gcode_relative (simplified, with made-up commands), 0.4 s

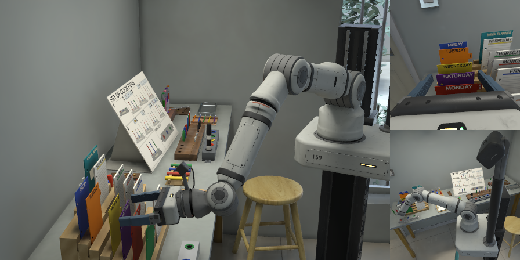R 783 -343 950, 34 -93 -17, -94 -34 0, 110. Base. Camera 1723 303 1531, -85 -43 -32, -45 89 0

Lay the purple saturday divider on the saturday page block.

G91 G1 X3.9 Y-11.4 Z-2.9
